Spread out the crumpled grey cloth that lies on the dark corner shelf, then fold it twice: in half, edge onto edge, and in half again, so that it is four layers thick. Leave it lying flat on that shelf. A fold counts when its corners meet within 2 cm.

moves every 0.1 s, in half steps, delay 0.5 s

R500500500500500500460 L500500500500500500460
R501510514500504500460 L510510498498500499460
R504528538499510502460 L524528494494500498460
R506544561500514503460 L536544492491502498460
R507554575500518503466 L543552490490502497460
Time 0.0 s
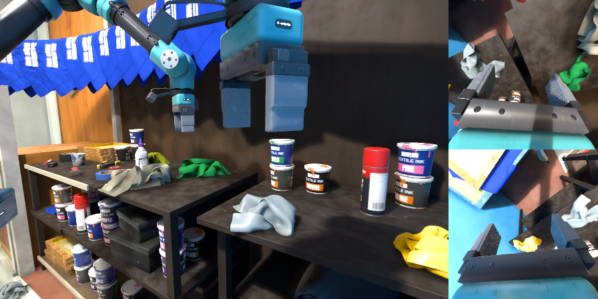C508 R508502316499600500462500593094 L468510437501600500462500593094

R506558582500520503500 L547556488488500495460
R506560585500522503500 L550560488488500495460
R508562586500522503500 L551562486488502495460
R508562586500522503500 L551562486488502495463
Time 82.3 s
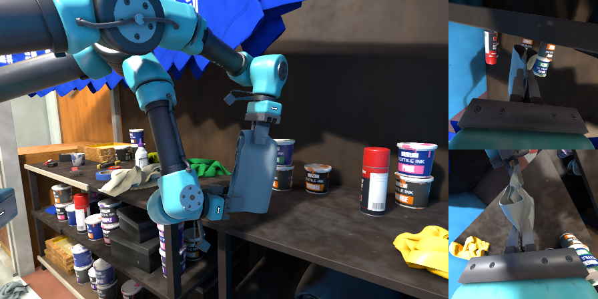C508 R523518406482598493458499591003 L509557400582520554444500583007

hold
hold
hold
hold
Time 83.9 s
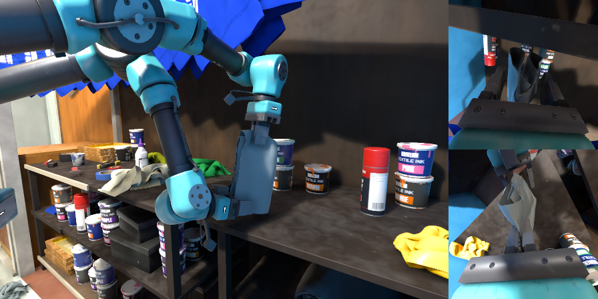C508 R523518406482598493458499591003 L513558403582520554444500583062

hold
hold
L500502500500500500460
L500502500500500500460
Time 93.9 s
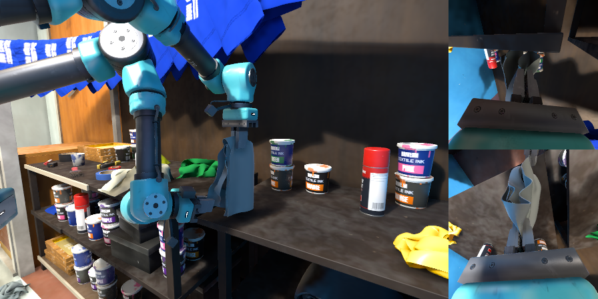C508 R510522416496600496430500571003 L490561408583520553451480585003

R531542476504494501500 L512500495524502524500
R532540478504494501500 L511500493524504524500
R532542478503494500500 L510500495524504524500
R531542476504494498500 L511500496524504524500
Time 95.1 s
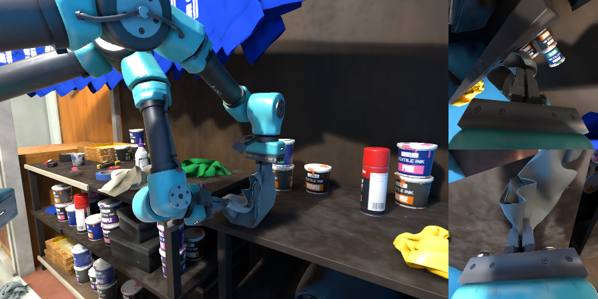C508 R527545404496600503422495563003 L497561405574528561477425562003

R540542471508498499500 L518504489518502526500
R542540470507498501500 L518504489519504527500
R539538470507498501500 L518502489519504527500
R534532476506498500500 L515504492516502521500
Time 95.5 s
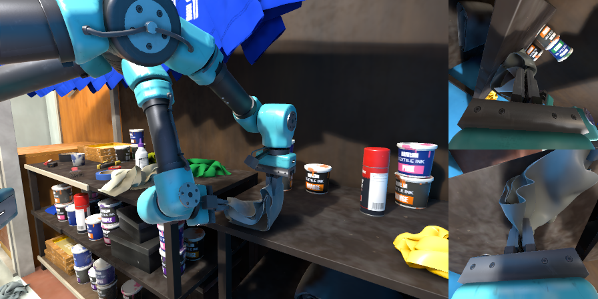C508 R534552399496600506420493560003 L500561404571530564492413549003

R526526482506500500500 L511502493513502516500
R513514490 L505502497508500509500
L503500497502500504500
hold
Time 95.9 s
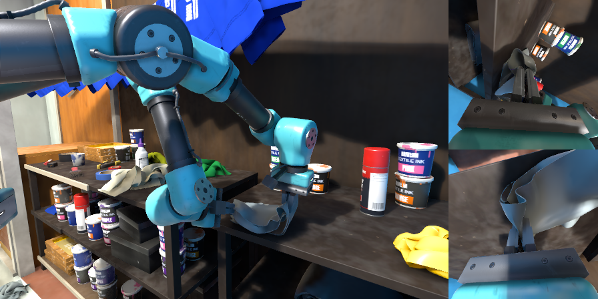C508 R543562392495599512419489558003 L503562401566533568511407535003

hold
hold
L508480507499500502500
L515460513496500505500
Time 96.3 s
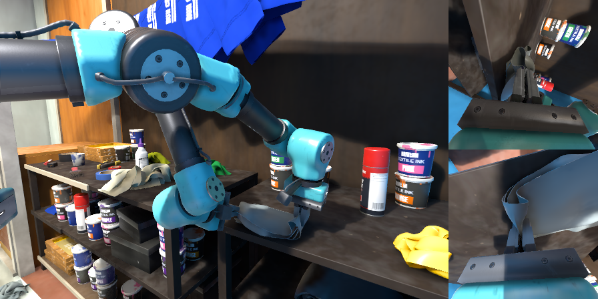C508 R548567388495599516419486558003 L506562400562535570523406526003

L523454522493500505500
L528460529493500505500
L534472537496500505500
L537482543497500503500
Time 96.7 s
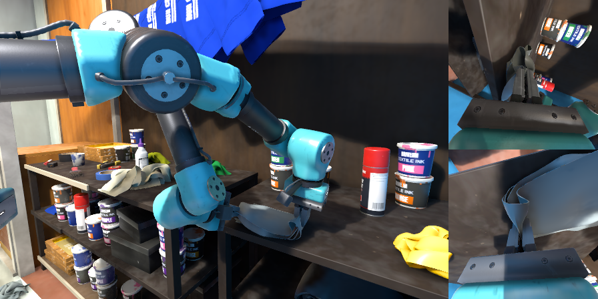C508 R548567388495599516419487558003 L506562400562535570524406526003

L537490545496500502500
L534496540
L514518517
L491540489504502498500
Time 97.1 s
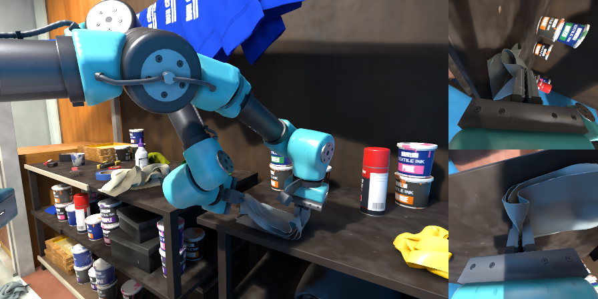C508 R548567388495599516419487558003 L511553404561540569526408530003

R500500500500498500500 L478548476507500495500
L477548475507500495500
L481542476505500497500
L484534481503500497500
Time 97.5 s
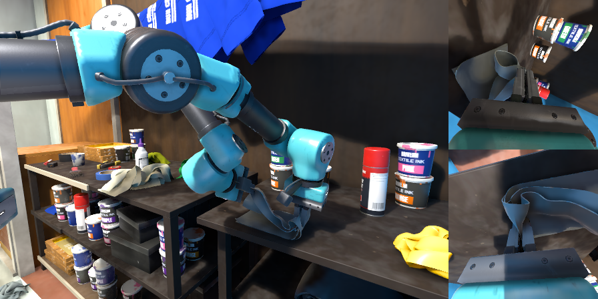C508 R548567388495599516419487558003 L519551414560543568528409532003

L491520489
L497506497
hold
hold
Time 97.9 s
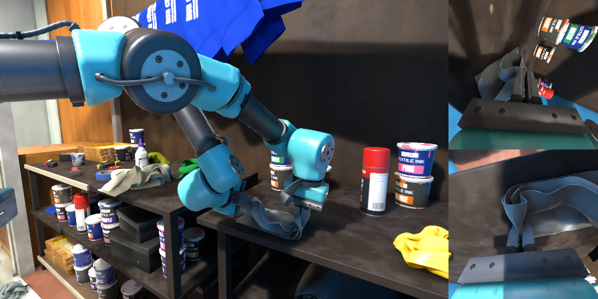C508 R548567388495599516419487557003 L515560410561539569526408529003

R493486505 L488486505
R487474510499500502500 L475472510503500500500
R483464514 L469462515
R479464516497500503500 L469462518501500498500
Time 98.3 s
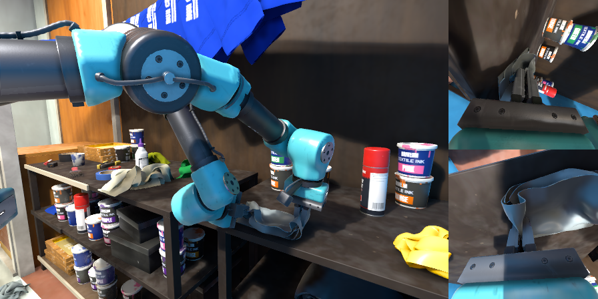C508 R548567388495599516419487557003 L513565408562537570524407528003

R476460519 L468462525
R473462519499502504500 L471468531
R472460521499502504500 L473470535
R472464521499502504500 L477472536
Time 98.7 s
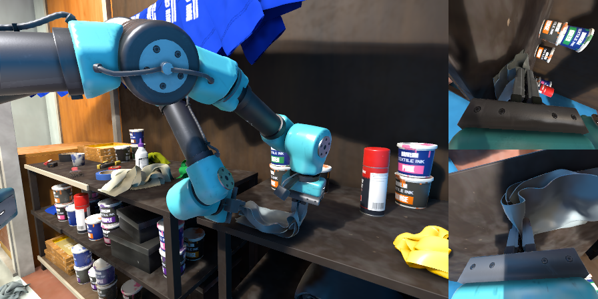C508 R546564390494599516419486557003 L510561409562536570524407527003

R477466517499502504500 L480476533
R480474514499502504500 L483482525
R488486508 L491490513
hold
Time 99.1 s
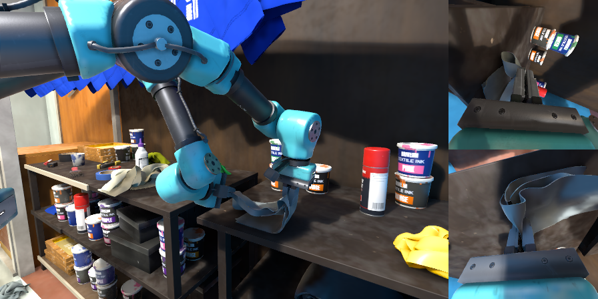C508 R541555394492599515420485558003 L503553415562536570524407527003

R501500498502500501500 L500500500
hold
hold
hold
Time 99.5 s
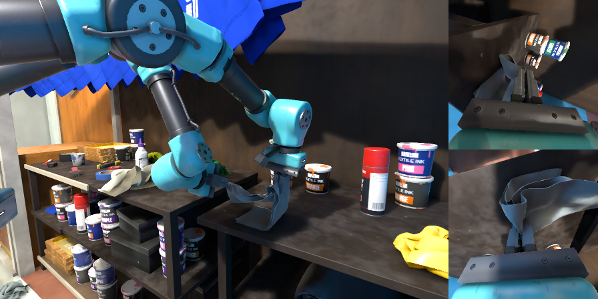C508 R536548398490599514421484560003 L499548421562536570524407527003

R510514495 L517498502
R519528487500498497500 L537494503
R524536481 L547494501
R524534481500498497500 L547496498
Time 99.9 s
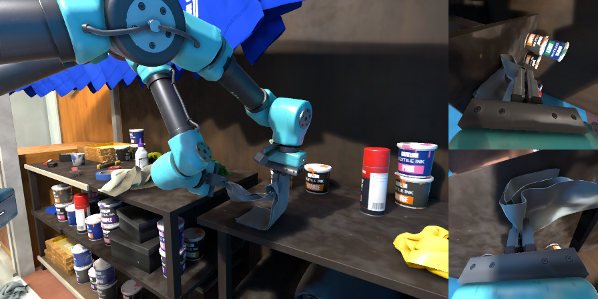C508 R536548398489598514421483560003 L499548421562536570524407527003

R524540481503498497500 L542506491
R524540481 L534516485
R524540481504498498500 L525526477501500498500
R524536484506498500500 L518532470
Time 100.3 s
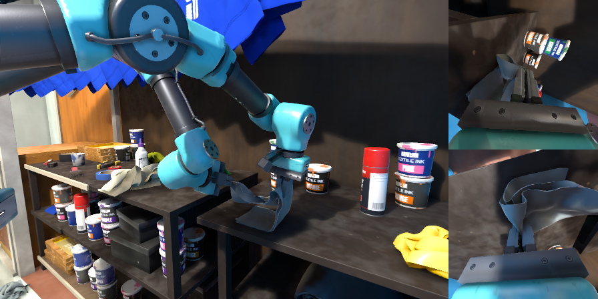C508 R538552396490599514421484559003 L504547422562535570523407527003

R519528487 L508536470
R512522492503500500500 L499540470
R507514495 L492542472
R504508495502500501500 L488540474
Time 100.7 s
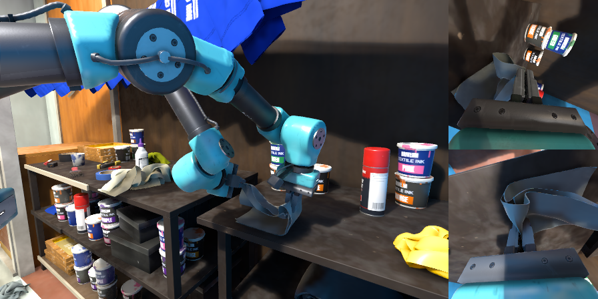C508 R544560392492598516420484558003 L513550419562535570523406527003

R503502497 L487534478
R501504498 L489530482
L493516489
L498506496
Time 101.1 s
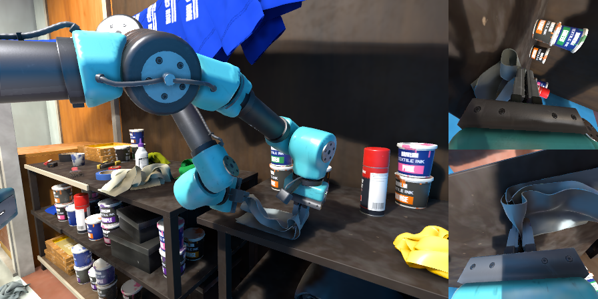C508 R547567389492598518420482557003 L514558413562535570523406526003

hold
R500500500
hold
R503502497 L503492503
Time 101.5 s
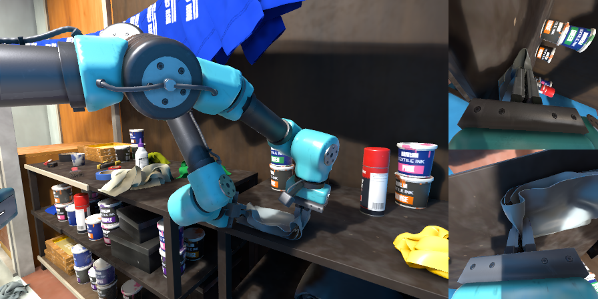C508 R548567388491598519420482557003 L511565408562535570523406526003

R507508495 L512478505
R512512492502500501500 L520472504
R518514489 L526474504
R519512487502500501500 L520490498
R515508489502498501500 L507514492
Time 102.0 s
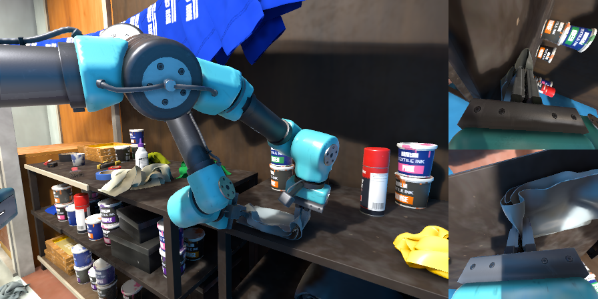C508 R548567388491598519420482557003 L511565408562535570523406526003

R509504492 L495532488
R503504497500500500500 L490532487
R501504498 L492524491
L495510496
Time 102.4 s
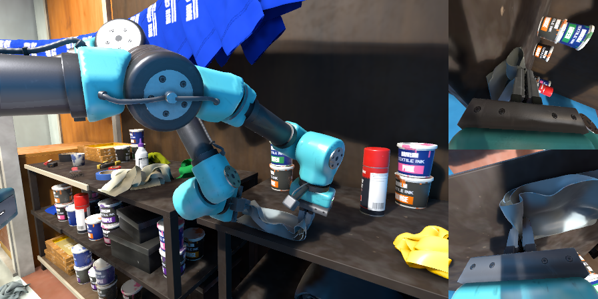C508 R550569387490598519420481557004 L515560409562535570523406526003

hold
hold
hold
R500498500500500500540
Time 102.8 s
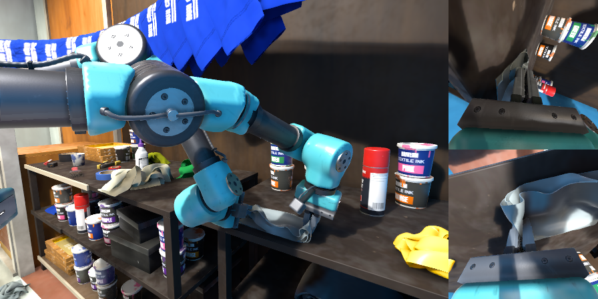C508 R552570385489597520420480556004 L515565407562535570523406526003

R500494500500500500540
R500492500498500499540
R502490501497500495540
R505492497494500492540
R511494493492500491537
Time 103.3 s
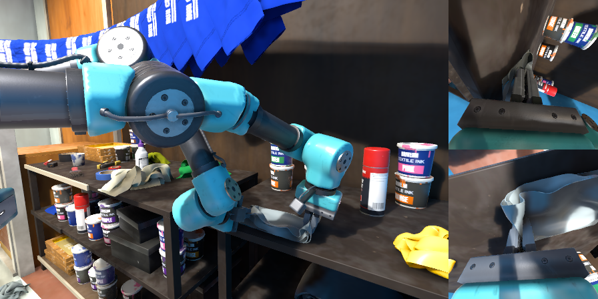C508 R553570385489597520420480556004 L514566406562535570523406526003

R518496489492500488500
R520498486490500487500
R523500483489500485500
R524500484490500484500
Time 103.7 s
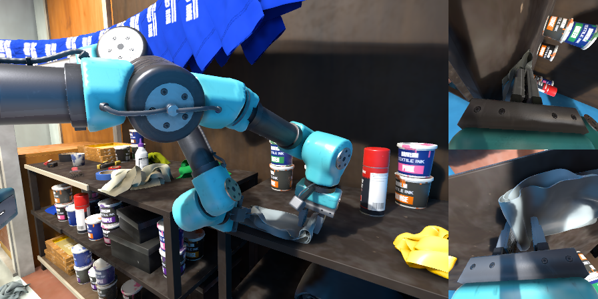C508 R553568385491598519420481557033 L514566406562535570523406526003

R527498481490500484500
R528498479489500485500
R527498481490500487500
R523498485492500488500
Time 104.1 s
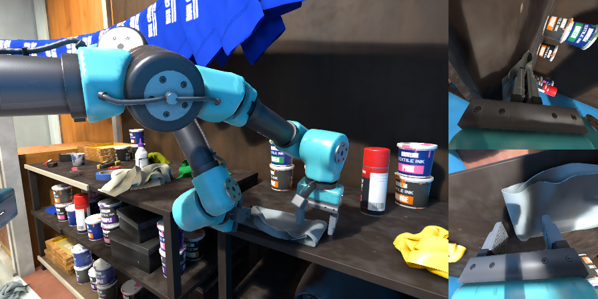C508 R556567383499599513419492558069 L514566406562535570523406526003

R514498493
hold
hold
hold
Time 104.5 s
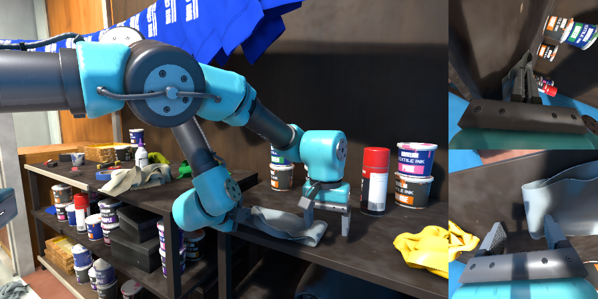C508 R562567379511599505418506558070 L514566406562535570523406526003

R500506500499500502500 L498504496
R498514499496500502500 L497506492
R498516499496500502500 L497506492
R500512500496500502500 L497504492
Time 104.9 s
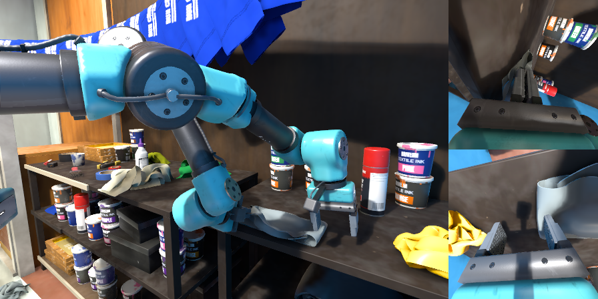C508 R565567377516599501419512557070 L514566406562535570523406526003

R500508500
hold
hold
hold
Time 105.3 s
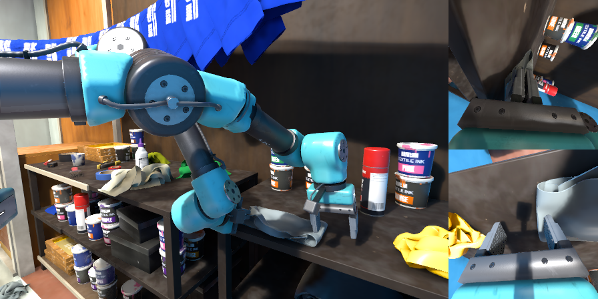C508 R565569377515599499419513557070 L514567405562535570523406526003

R500506500500500500500 L500498500500500500515
L500494500
L498492499
L498492496
L494494492500502500500
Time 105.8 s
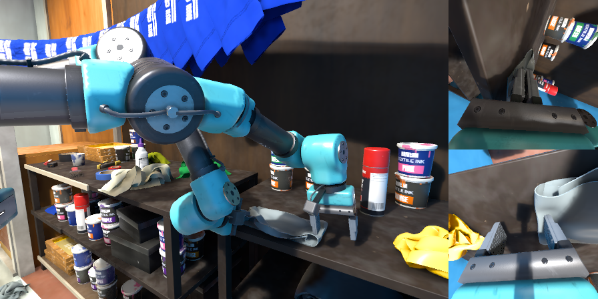C508 R565569377514599498419513557070 L513568404562535570523406526003

L489494488500504500500
L486494483501506498500
L484494479503508497500
L480494477503512497500
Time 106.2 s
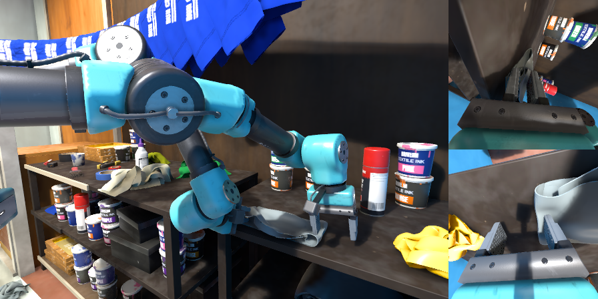C508 R565569377514599498419512557070 L513566404562535570523406526018

L476494476503518497500
L471492478501520498500
L469488484500522500500
L468484491500520500500
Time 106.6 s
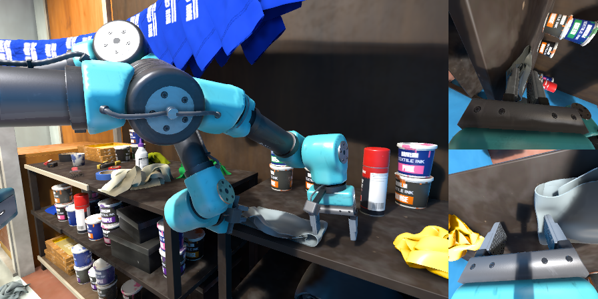C508 R565569377514599498419512557070 L511565401564534569523406525018

L470484498500518500500
L482490500
hold
hold
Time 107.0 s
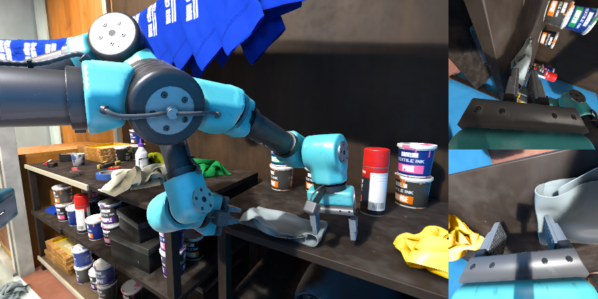C508 R565569377514599498419512557070 L506564396573532561524405521018

hold
hold
R501492498 L498496509500510503514
R501476498500500500500 L496492517498520506500
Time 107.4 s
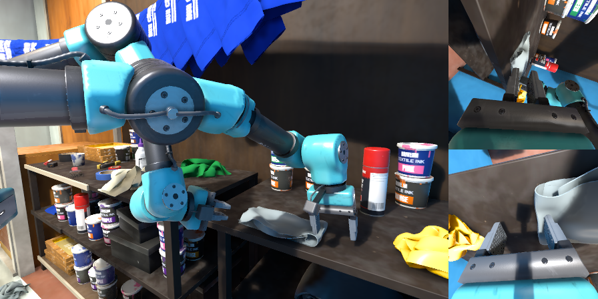C508 R565569377514599498419512557070 L500560395580532551527405518018

R500462500502500501500 L495486522496528507500
R498452499 L495484525496532507500
R498450496502500501500 L493484526497534510500
R498448493502500504500 L495486527497536510500
R492450488 L501488530495536509500
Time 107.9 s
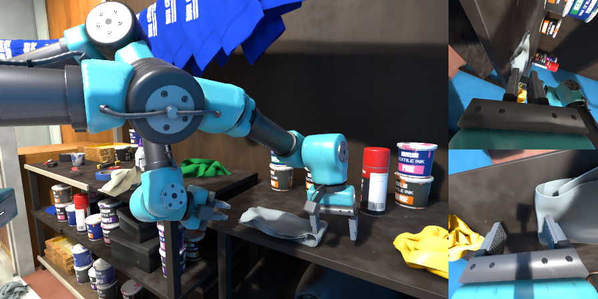C508 R565569376514599498419512557070 L500560396581533549528406517021

R483448480500500503500 L504492530497534510500
R469448463502500504500 L506496526499532510500
R456450449500500506500 L509498523499530507500
R450452441499502507500 L513500525499532507500
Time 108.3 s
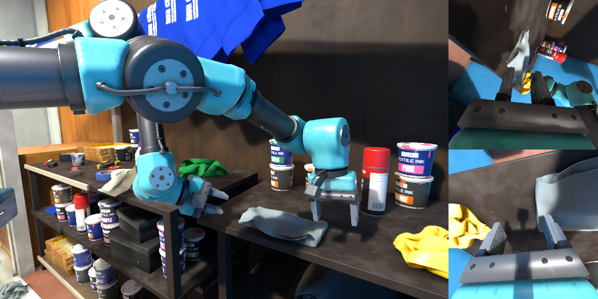C508 R564559376513599499419511557070 L499557401588539528538408511032

R449454440499500507500 L513502525501532508500
R450454439499500507500 L515504526501534508500
R450456441499500507500 L518504526501534508500
R450458444499500507500 L516504524501532508500
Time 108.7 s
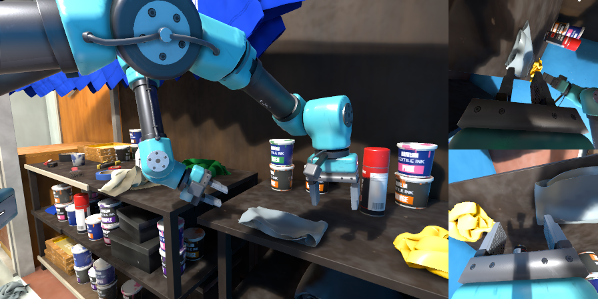C508 R560548371510599500418508557070 L499555407589546504546411502032

R453458444499500507500 L515502523502532507500
R461466456 L510504519500526506500
R471474467499500504500 L508504515500520506500
R484486481
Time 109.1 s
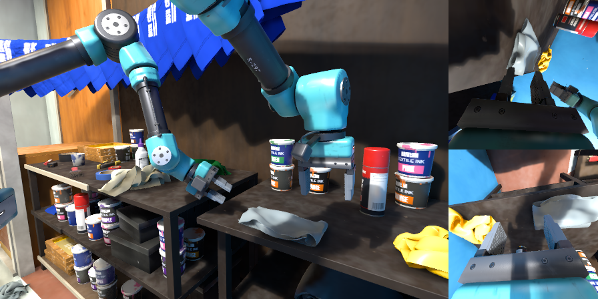C508 R549537358506600500418505557070 L503556413584552483551414489032

hold
L500500500
hold
R499502502502500501462
